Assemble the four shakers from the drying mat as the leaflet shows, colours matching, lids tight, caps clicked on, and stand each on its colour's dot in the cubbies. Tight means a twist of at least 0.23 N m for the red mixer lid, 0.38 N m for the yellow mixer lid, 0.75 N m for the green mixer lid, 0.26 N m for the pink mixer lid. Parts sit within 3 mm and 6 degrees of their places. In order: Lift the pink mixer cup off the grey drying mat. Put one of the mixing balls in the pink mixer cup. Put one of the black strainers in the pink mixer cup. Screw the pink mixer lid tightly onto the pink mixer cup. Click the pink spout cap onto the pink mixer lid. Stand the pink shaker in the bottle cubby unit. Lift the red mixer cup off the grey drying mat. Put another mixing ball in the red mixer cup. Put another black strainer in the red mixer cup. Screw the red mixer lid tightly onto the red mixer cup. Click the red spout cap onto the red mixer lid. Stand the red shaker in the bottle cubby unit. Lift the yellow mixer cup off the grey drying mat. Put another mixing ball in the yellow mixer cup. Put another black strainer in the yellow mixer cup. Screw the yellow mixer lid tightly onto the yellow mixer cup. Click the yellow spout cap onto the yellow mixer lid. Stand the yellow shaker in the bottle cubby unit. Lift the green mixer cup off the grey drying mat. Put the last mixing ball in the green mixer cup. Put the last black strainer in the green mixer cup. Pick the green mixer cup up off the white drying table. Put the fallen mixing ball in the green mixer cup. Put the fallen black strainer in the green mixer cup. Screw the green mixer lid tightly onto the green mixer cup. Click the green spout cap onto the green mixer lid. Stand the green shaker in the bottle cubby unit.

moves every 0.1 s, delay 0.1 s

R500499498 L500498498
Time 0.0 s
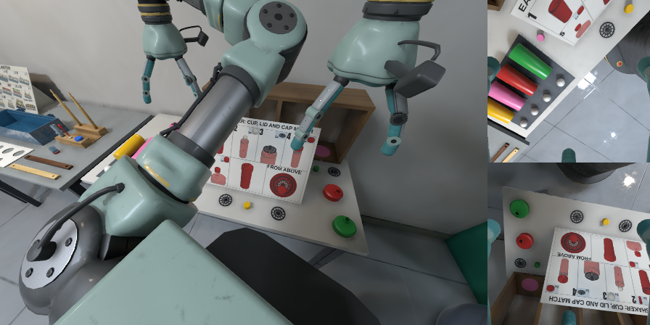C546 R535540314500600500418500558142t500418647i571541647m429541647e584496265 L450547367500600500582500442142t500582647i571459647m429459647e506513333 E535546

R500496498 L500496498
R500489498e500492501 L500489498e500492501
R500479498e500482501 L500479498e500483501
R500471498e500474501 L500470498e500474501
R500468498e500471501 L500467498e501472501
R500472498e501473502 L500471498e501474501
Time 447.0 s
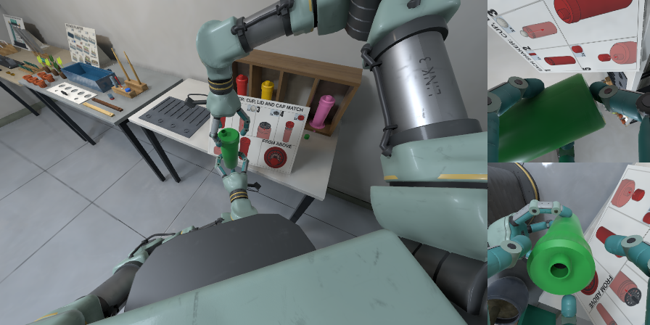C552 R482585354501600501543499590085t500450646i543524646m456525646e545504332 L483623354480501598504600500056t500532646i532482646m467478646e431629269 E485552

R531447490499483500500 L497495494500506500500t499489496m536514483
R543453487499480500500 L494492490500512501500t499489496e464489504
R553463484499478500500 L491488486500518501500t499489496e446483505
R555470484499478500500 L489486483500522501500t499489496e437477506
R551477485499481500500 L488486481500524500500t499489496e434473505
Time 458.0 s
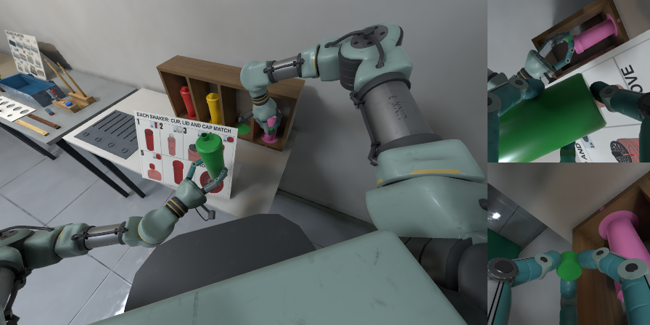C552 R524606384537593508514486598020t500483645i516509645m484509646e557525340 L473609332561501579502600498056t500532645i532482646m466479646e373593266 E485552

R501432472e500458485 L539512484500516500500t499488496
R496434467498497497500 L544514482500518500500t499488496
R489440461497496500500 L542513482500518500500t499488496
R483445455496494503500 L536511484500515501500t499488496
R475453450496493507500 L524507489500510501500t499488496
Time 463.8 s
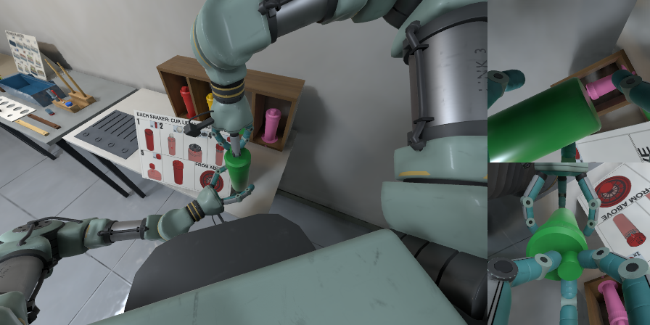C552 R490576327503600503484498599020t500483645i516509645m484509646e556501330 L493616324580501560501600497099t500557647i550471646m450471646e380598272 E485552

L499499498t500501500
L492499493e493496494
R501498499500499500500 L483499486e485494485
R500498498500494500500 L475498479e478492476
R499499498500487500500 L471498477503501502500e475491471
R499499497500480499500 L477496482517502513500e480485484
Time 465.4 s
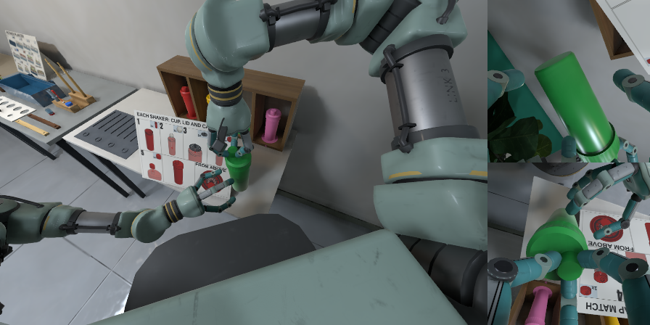C552 R488577325502600503417500556020t500483645i516509645m484509646e556512336 L481611319585503552448497585100t500558647i550471646m450471646e371576276 E485552

R501499495499468500500 L498491503562507538500e498484504
R501498495500468499500 L498491502563507536500e498488502
R502498495499469499500 L499491502564507535500e498490501
R501498496499469499500 L499492502564508535500e497489501
R502499496499471499500 L499491503564508534500e498490501
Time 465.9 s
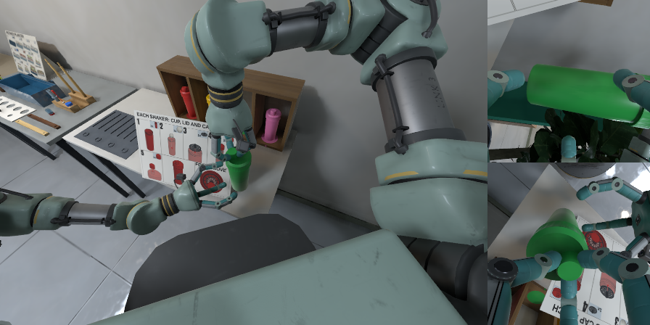C552 R488577323502600503401501512020t500483645i516509645m484509646e555518338 L480608320589504546483410540100t500558647i550471646m450471646e370569278 E485552

R502499497500473500500 L498491503564508534500e498487502
R502499497500476500500 L498491503564508532500e499485504
R502499497500480500500 L498491502565508532500e498489501
R502498497500483500500t500518491i476485484 L499491502565508531500
R502499497500489500500 L499491502566509530500
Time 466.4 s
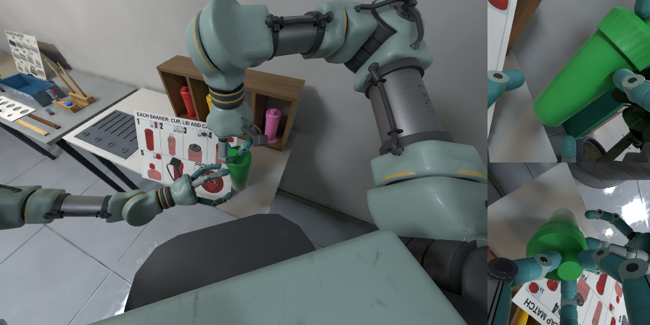C552 R489576322501600503402502481020t500483645i516509645m484509646e555522340 L479605321591506541523410464100t500558647i550471646m450471646e369565279 E485552

R501498498 L498491503566509529500
L498491502566509529500
L500492503563509526500e502489505
L508494504547507519500e507495510
L518498507527504511500e513503516
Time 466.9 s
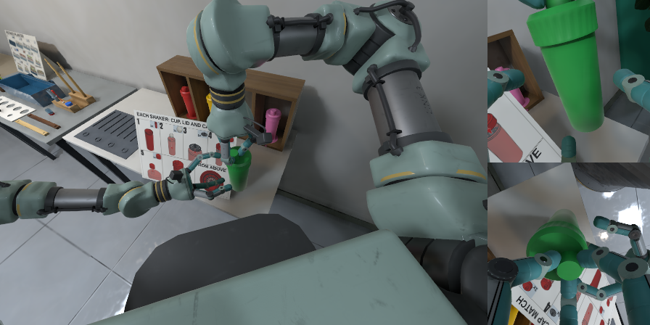C552 R489576322501600503403502474020t500482646i516509645m484509645e555523340 L478602323593507536537484408100t500558647i550471646m450471646e368562278 E485552

L528500509e518511520
L534501511
L537501512
R501499499 L537501512
L532501510
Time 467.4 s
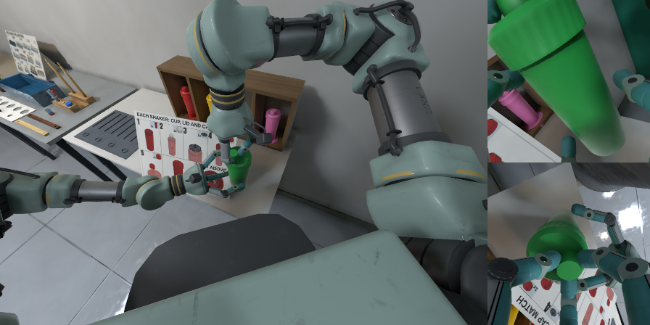C552 R489577322501600503403502474020t500482646i516509645m484509645e555523340 L489603327593507535535501406100t500558647i550471646m450471646e374565285 E485552

L525500507
L515500504
hold
L503499499
hold
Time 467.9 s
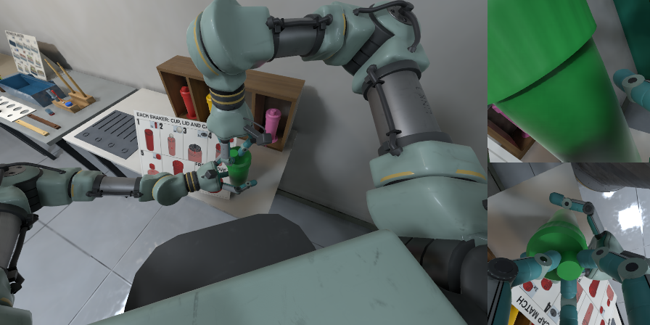C552 R489577322501600503403501474020t500482646i516509645m484509645e555523340 L497603330593507535535501406100t500558647i550471646m450471646e381569291 E485552

hold
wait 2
L500498499500500502500t500496500i496503500m504502500
L499498499501500503500t500488500i489507500m511506500
hold
L499498498500500502500t500492500i489506500m510506500
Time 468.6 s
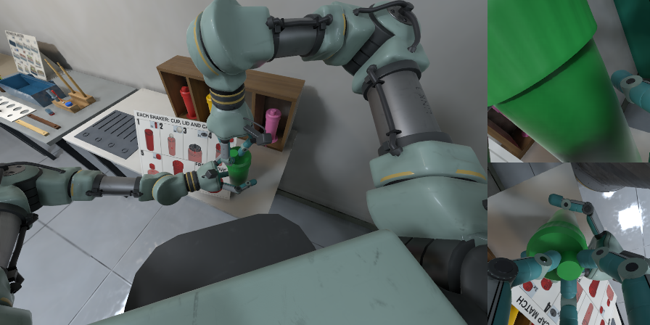C552 R489577322501600503403501474020t500482646i516509645m484509645e555523340 L497603330593509535535501406090t500553647i546474646m454473647e381568291 E485552

L500499498500500501500t500492500i490506500m510506500
Lt500489500i490506500m510506500
Lt500488500i490506500m510506500
Lt500495500i490506500m510506500
Lt500503500m510507500
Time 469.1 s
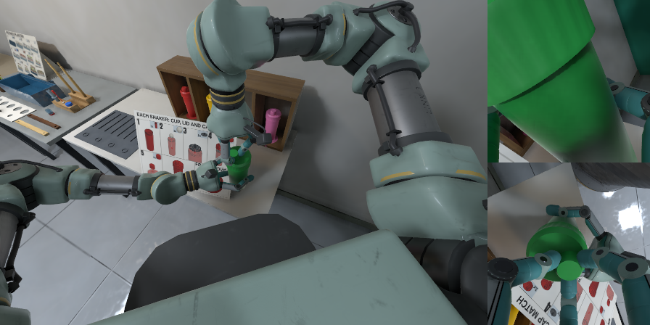C552 R489577322501600503403501474020t500482646i516509645m484509645e555523340 L496603330593510535535502406055t500538647i529483647m469481647e381567291 E485552

Lt500497499i500500499m502502499
Lt500491498i498502499m500502499
Lt500488498i493504497m505504497
Ri476487484m523486485 Li492505497m507506497
hold
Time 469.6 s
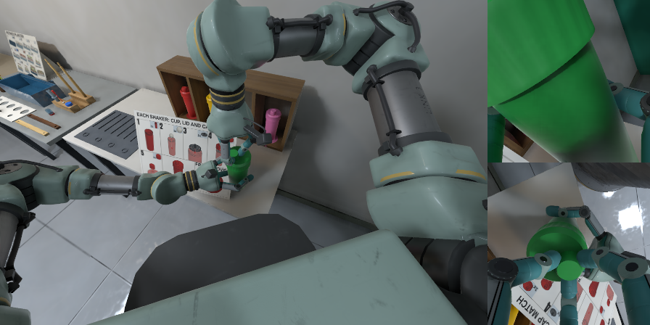C552 R489577322501600503403501474020t500482646i516508645m485509645e555523340 L496603330593510535535502406046t500537646i523485645m476484645e381567291 E485552

Lt500491498i496504499m504506498
Li498504500
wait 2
Rt500510496i487493494m512493494
Rt500501500i499500500m501500500
Rt500499500i501501500m499501500 Li497504498m502505499
Rt500498500i502501500m498501500
Rt500496499i503501499m497501499
Rt500491500i507504500m493504500 Li499504500
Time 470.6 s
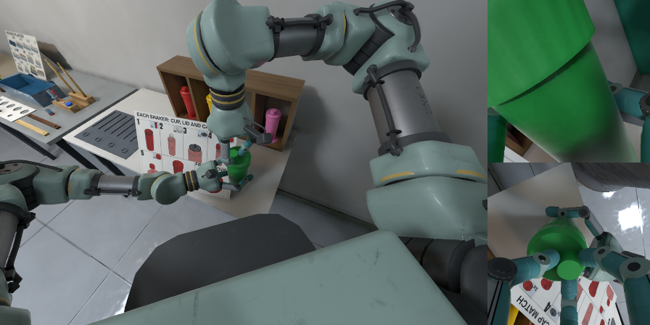C552 R489577322501600503403501474025t500480646i518510646m482511646e555523340 L496604330593510535535502406043t500536646i520486644m477484644e381567291 E485552

Rm492504500
Rt500494501i505504501m494503501
Lt500491498m502506499
hold
R501492499t500499500
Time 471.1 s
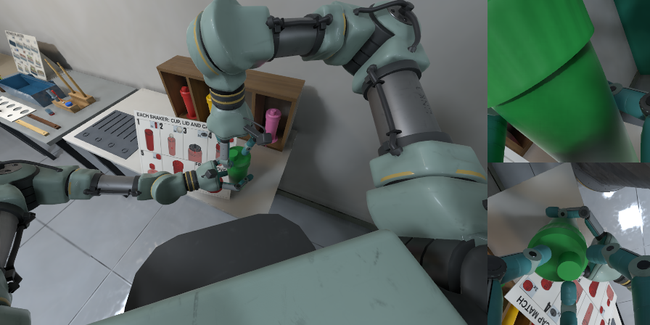C552 R489577322501600503403502474043t500471647i525514646m474515646e555523340 L496604330593510535535502406043t500536646i521486645m477485644e381567291 E485552

R501481499
R505468505
R512460514499500500500e515481491
R521463526
R531474538
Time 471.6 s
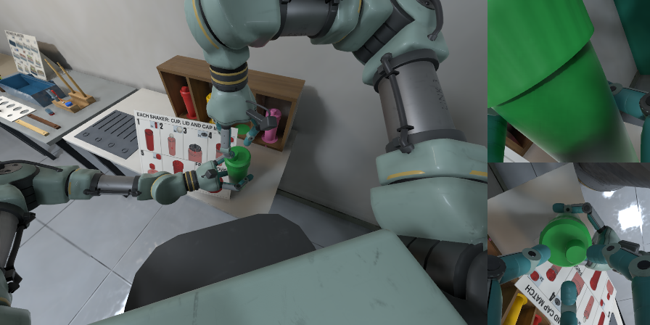C552 R491566326501600502403501474043t500470647i525515646m474515647e559516337 L496603330593510535535502406043t500536646i521486645m477485644e381567291 E485552

R537487546499500500500 L496492498500499500500
R541496550499500500500 L487480495500497500500i499505499m501506500
R541500551 L476468493500495500500
R540501550499500500500 L468458490500494501500e472461478
R536501545 L466452491500493501500e472454476
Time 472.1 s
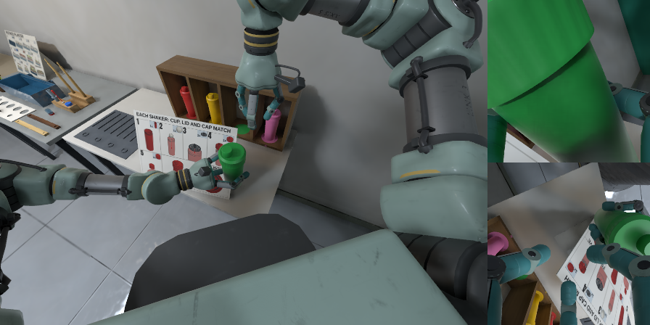C552 R505563343500600500403500474043t500470647i525515646m474515647e571519335 L491598329592510538538502408044t500536646i521486645m476485645e377564288 E485552

R532500538 L467447494500493500500e475453475
R524500528500500500500 L473445500500493500500
R514500516 L480443507500493500500
L488442513500493500500
L495443519500493500500
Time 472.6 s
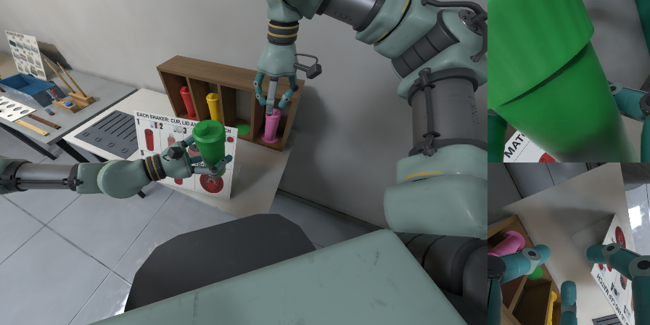C552 R515564356500600499403500474043t500470647i525515646m474515647e579524334 L479575330587511548548502412044t500536646i521486645m476485645e368541279 E485552

L500447521500493500500
L503455520500494500500
L504467515500495500500
L503480508i501504500m503506499
hold
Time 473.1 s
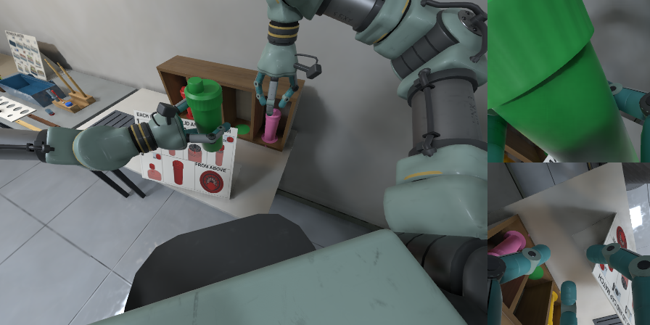C552 R515564356500600500403500474043t500470647i525515646m474515647e579524334 L479560337584511554554502416044t500536646i521486645m476485645e371527279 E485552

L500496500
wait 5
L501499498
hold
hold
L500499498
hold
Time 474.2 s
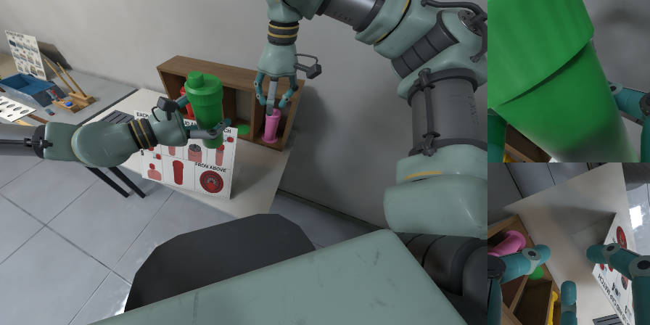C552 R515564356500600500403500474043t500470647i525515646m474515647e579524334 L479559338583511555555502416044t500536646i521486645m477485645e372525279 E485552

hold
B500501499
B499504495
B498508489
B496513482
B495518475
B494523469
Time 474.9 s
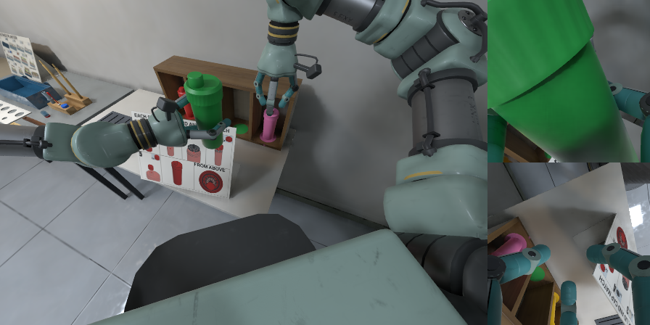C552 R515564356500600500403500474043t500470647i525515646m474515647e578524334 L479559338583511555555502416044t500536646i521486645m477485645e371525278 E485552

B494528463
B493532458
B492537452
B491541446
B491545440
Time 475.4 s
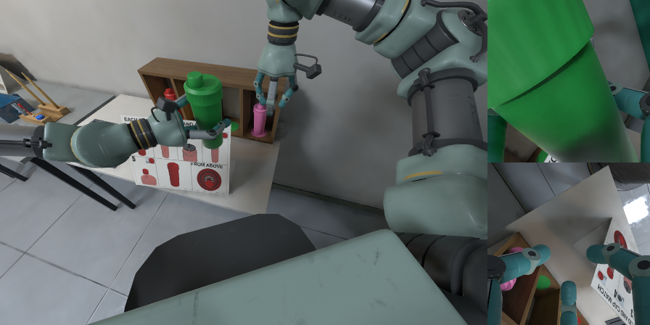C552 R515564356500600500403500474043t500470647i525515646m474515647e579524331 L479559338583511555555502416044t500536646i521486645m477485645e370525280 E485552

R499498498 B490548435
B489551431
B489555427
B489558423
L499499499 B489561419
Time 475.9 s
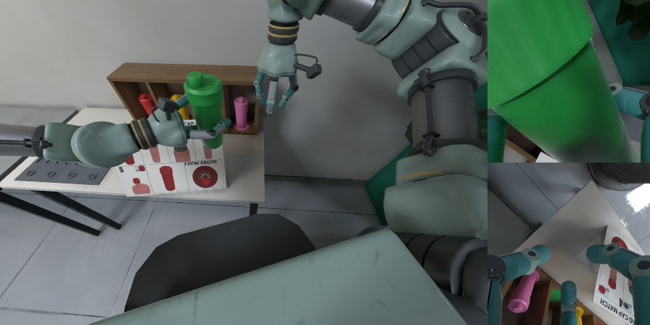C552 R515564356500600500403500474043t500470647i525515646m474515647e579524334 L479559338583511555555502416044t500536646i521486645m477485645e371525279 E485552

B488563416
B488566414
B487567411
B487569409
B487570407
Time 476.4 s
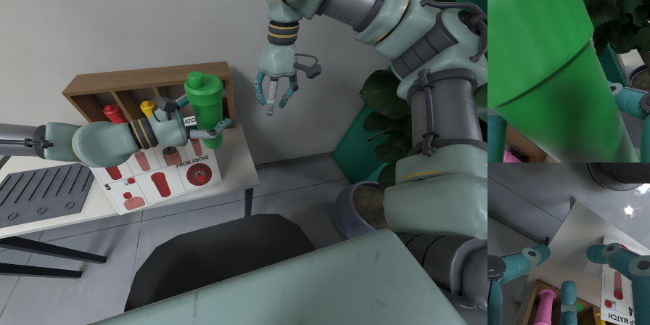C552 R515564356500600500403500474043t500470647i525515646m474515647e579524335 L479559338583511555555502416044t500536646i521486645m477485645e371525279 E485552

B488571407
B488571406
B487571406
B487571405
B488570406
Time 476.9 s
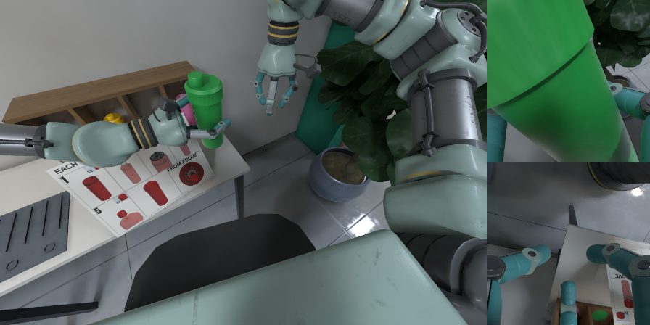C552 R515564357500600500403500474043t500470647i525515646m474515647e579524335 L479559338583511555555502416044t500536646i521486645m477485645e372525279 E485552

B488570408
B487568410
B487567411
B488565414
B489563417
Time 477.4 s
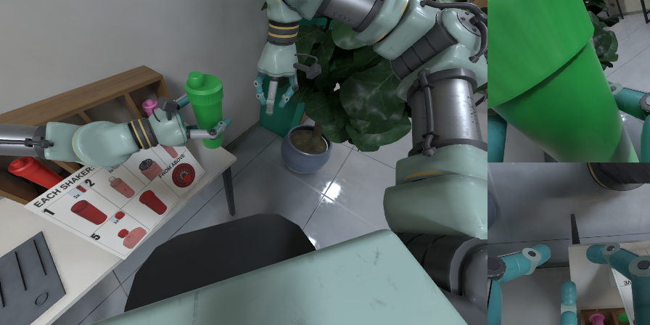C552 R515564357500600500403500474043t500470647i525515646m474515647e579524335 L479559338583511555555502416044t500536646i521486645m477485645e372525280 E485552

B489560420
B489557423
B489554428
B490551433
B490547437
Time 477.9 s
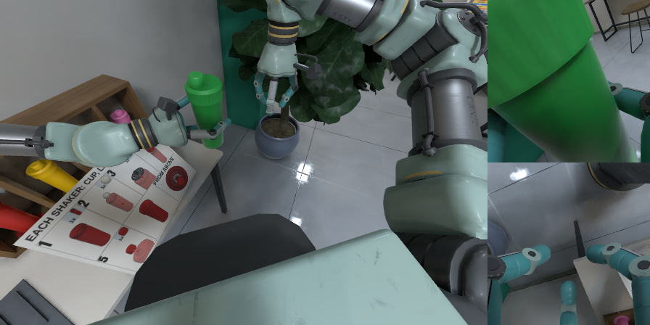C552 R515564356500600500403500474043t500470647i525515646m474515647e579524332 L479559338583511555555502416044t500536646i521486645m477485645e371525281 E485552

Li501505500 B491543442
B491539447
B492535453
B493531459
B494527465
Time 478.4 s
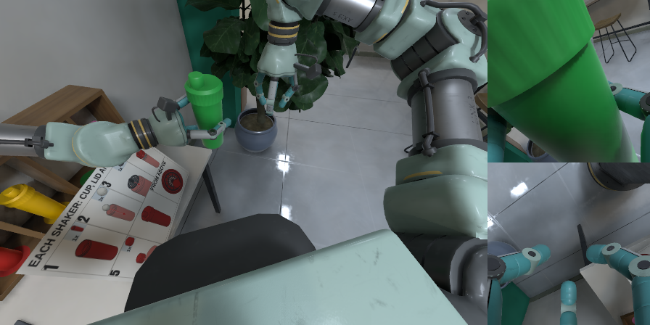C552 R515564356500600500403500474043t500470647i525515646m474515647e579524333 L480559338583511555555502416044t500536646i522486645m477484645e371525280 E485552

B495522471
B496517477
B497512484
B498507490
hold
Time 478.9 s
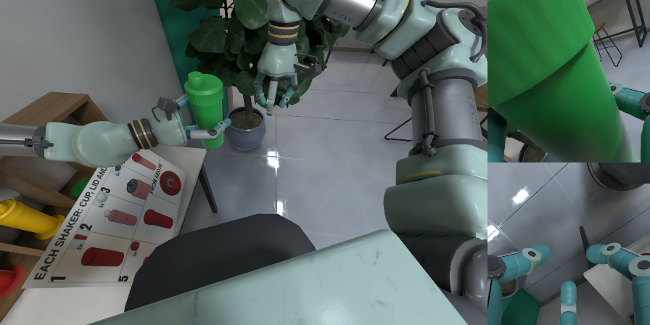C552 R515564356500600500403500474043t500470647i525515646m474515647e580524335 L480559338583510555555502416044t500536646i522486645m477484645e372525279 E485552

hold
hold
hold
hold
hold
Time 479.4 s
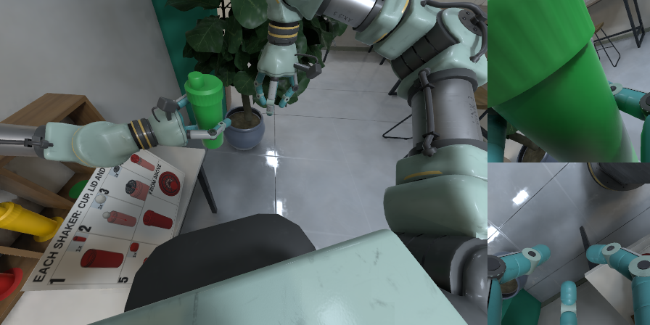C552 R515564356500600500403500474043t500470647i525515646m474515647e579524334 L479559338583511555555502416044t500536646i522486645m477484645e371525279 E485552

L486497501500496499500
L471495506500492498500
L452494510500487497500
L441492512500484497500
L434492513501482497500
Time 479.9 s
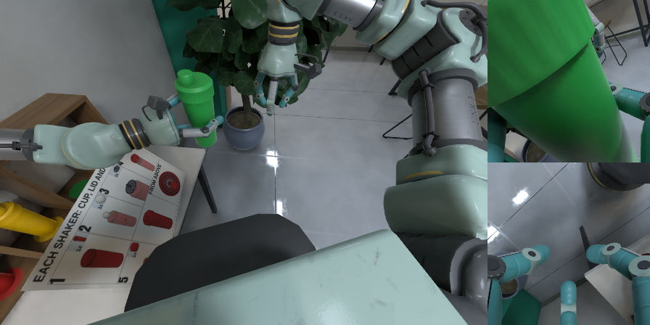C552 R515564356500600500403500474043t500470647i525515646m474515647e579524334 L472558340580509560560501420044t500536646i522486645m477484645e368525274 E485552

L432491514501482497500
L431491515501482496500
L432491515501482496500
L432492515501481497500
L432492514502481497500
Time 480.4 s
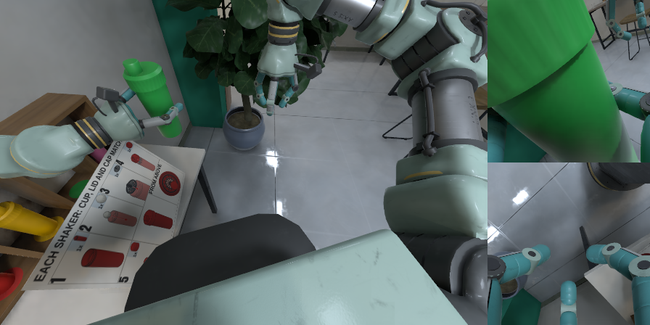C552 R515564356500600500403500474043t500470647i525515646m474515647e579524335 L443555347562505579579498438044t500536646i522486645m477484645e357530254 E485552

L432491514502481498500
L432491514503481498500
L431493511503481499500e492512474
L431497506503480499500e492516474
L432504497503479499500e492521471
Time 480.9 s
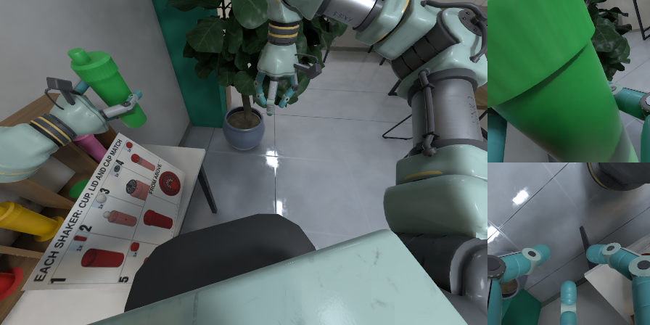C552 R515564356500600500403500474043t500470647i525515646m474515647e579524335 L415552354540500592592497460044t500536646i522486645m477484645e353534242 E485552

L434511488503478499500e492523468
L437518480503478499500
L439521475503478500500i499504500
L440522473503478500500
L441523472503478500500
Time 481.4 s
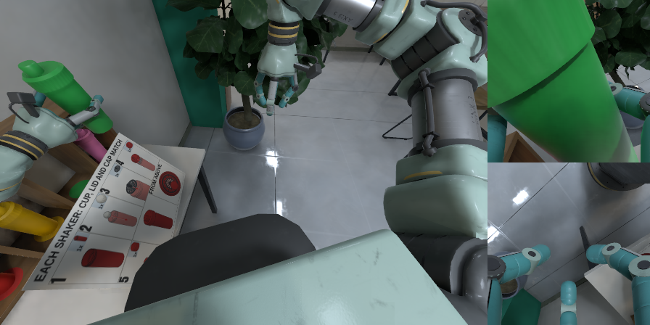C552 R515564356500600500403500474043t500470647i525515646m474515647e579524335 L388558349511496599599497488044t500536646i522486646m477484645e350543228 E485552

L441523472503478500500
L441524472503478500500
L441524472503478501500
L443526473503478501500
L449534477502479501500
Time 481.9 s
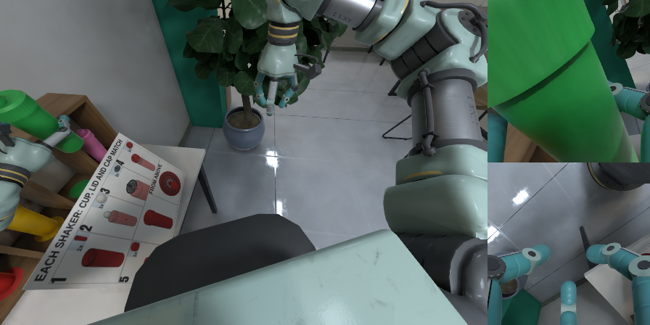C552 R515564356500600500403500474043t500470647i525515646m474515647e579525335 L366567339485492599599497515044t500536646i522486646m477485645e350549219 E485552

L457544482501481500500
L470556490499484500500
L482563497497487499500e500519536
L491568502496488499500e501524543
L494569505496489498500
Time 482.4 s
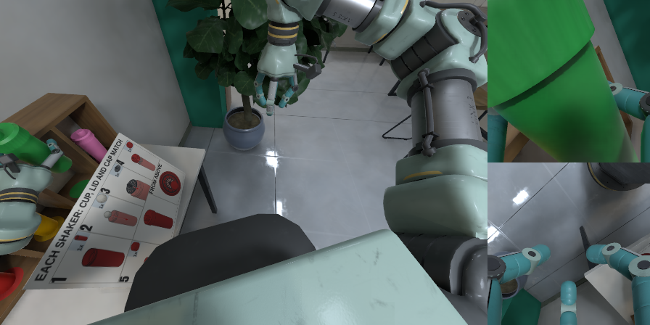C552 R515564357500600500403500474043t500470647i525515646m474515647e579525335 L348588333460492591592497540044t500536646i522486646m477485645e350555226 E485552

L495567505496488498500
L494563505496487497500
L493553504495486497500
L492543504495485497500
L489534504495484497500
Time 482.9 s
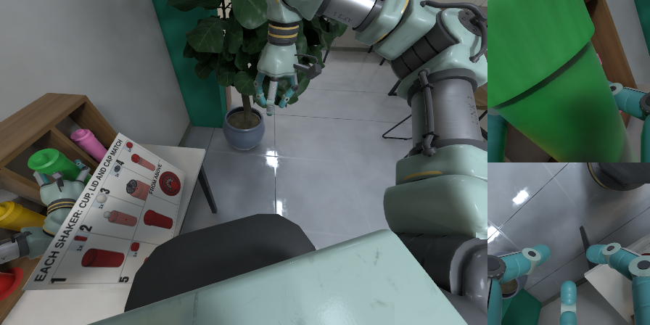C552 R515564356500600500403500474043t500470647i525515646m474515647e579524335 L345612335447498585585497553044t500536646i522486646m477485645e353565239 E485552

L487530505496483496500
L484525505496482496500
L481521506497481497500
L477515506498481498500e513515529
L473511506499481499500
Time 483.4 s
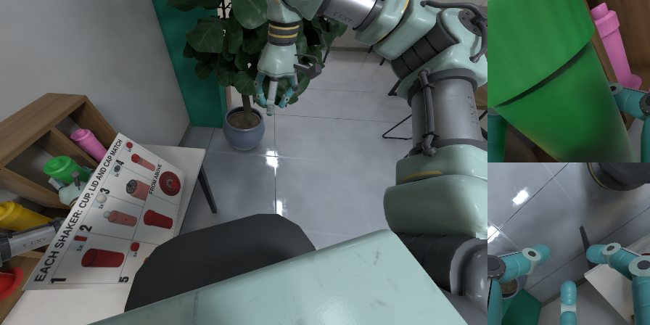C552 R515564356500600500403500474043t500470647i525515646m474515647e579524335 L337625337427505568568497573044t500536646i522486646m477485645e358575251 E485552

L470508505499481499500
L469507505499481499500
L469509503499481498500
L470511502499482498500
L474513501500484499500
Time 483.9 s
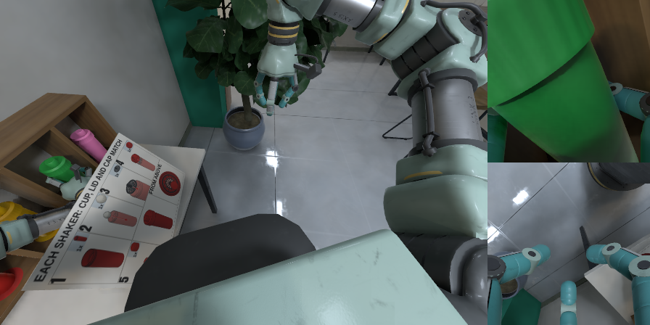C552 R515564356500600500403500474043t500470647i525515646m474515647e579524334 L326629339413507550550497587044t500536646i522486646m477485645e362578258 E485552

L480512500500487499500
L488508499i498504499
hold
hold
L501498499500499500500
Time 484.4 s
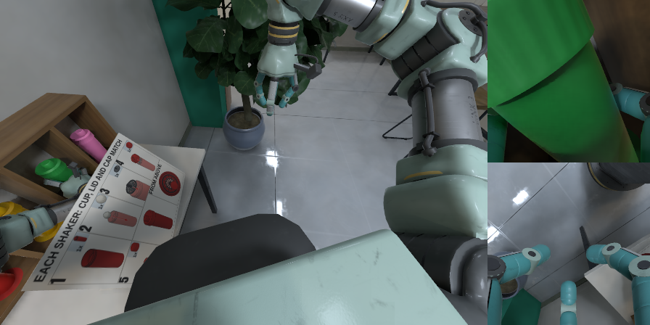C552 R515564356500600500403500474043t500470647i525515646m474515647e579524334 L318634339407508535535497594044t500536646i522485646m477485645e366583264 E485552

L501498499
hold
hold
L495499500
L490500500
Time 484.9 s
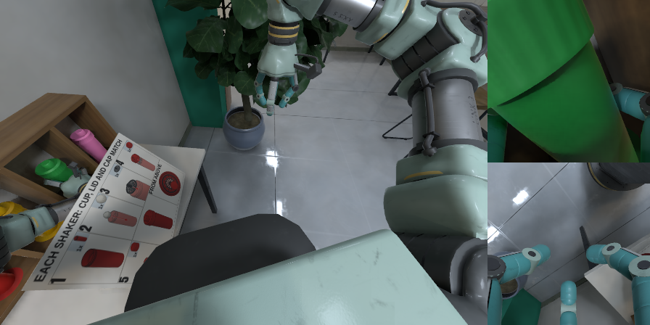C552 R515564356500600500403500474043t500470647i525515646m474515647e579524334 L317634339406508534534497594044t500536646i522485645m477485645e367583265 E485552

L488501500
L491502500
L496503500
L499504499
hold
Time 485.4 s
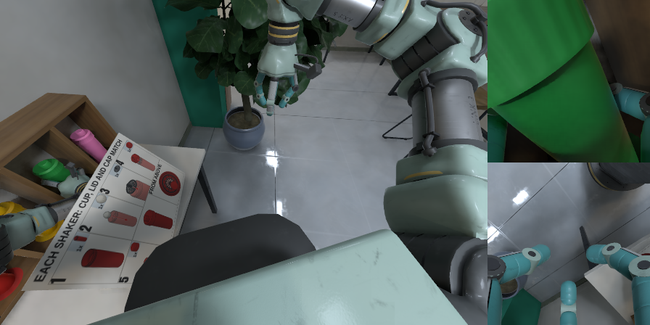C552 R515564356500600500403500474043t500470647i525515646m474515647e580524334 L314636339406508534534497594044t500536646i522485645m477485645e368584266 E485552

hold
hold
hold
Lt500493498i499504499m501504499
Lt500498500i500501500m500501500
Lt500501500i500499500m499500500
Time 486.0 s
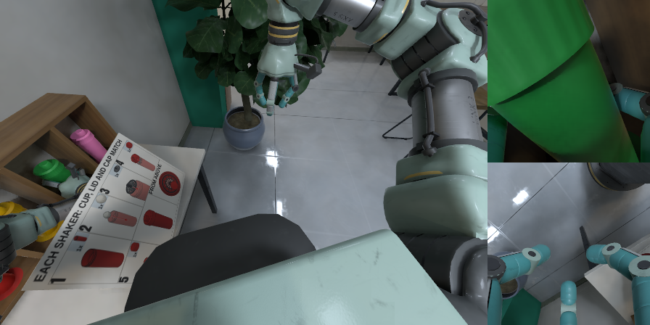C552 R515564356500600500403500474043t500470647i525515646m474515647e579524334 L313636339406508534534497594044t500537646i522486645m477484645e368584266 E485552

Lt500502500i502499500m498499500
Lt500502500i503498500m496499500
Lt500503500i504498500m495499500
Lt500512500i516492501m483493501
Lt500522500i522489501m474488501
Lt500517500i521490501m479490501
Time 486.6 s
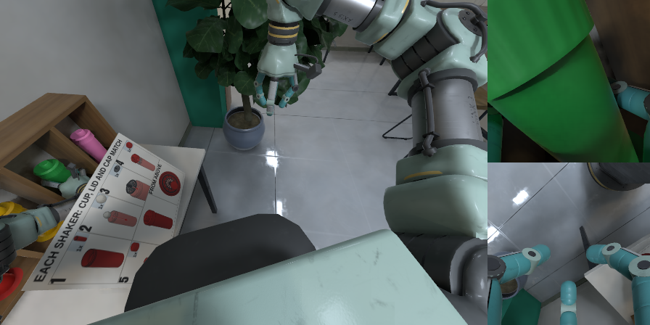C552 R515564356500600500403500474043t500470647i525515646m474515647e579524334 L314637339406509534534497594067t500547647i532480646m466479646e368584266 E485552

Lt500507500m489494500
Lt500499500
hold
L501498498499500500500
L505498495499498498500
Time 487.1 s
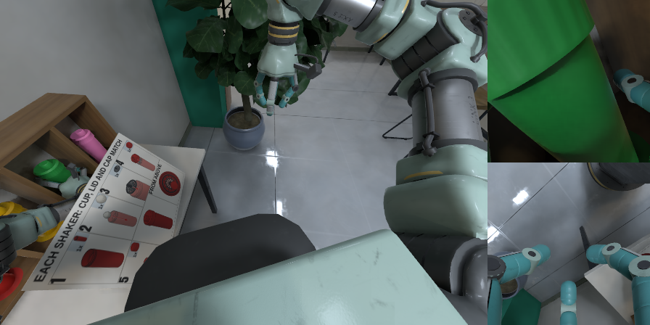C552 R515564356500600500403500474043t500470647i525515646m474515647e579524334 L314637339406509534534497594098t500558647i549472647m451471647e368584266 E485552

L509498491498496495500
L516497489497493491500
L522496488496492488500
L528496490497493488500
L532497492497496490500
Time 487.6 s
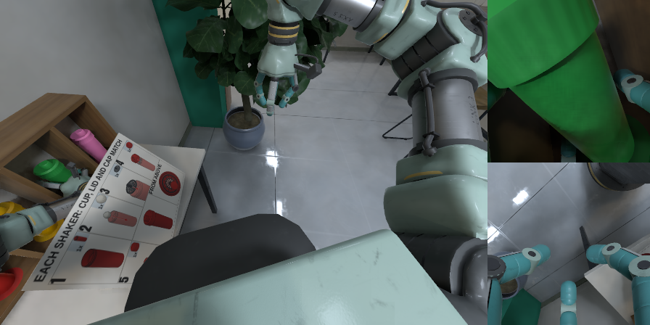C552 R515564356500600500403500474043t500470647i525515646m474515647e579524334 L318637336405519527527498596098t500558647i549472647m451471647e366583265 E485552

L534498494498502493500
L533499494498509495500e493494491
L529499494499514497500
L524498494500517499500
L521497495500518499500
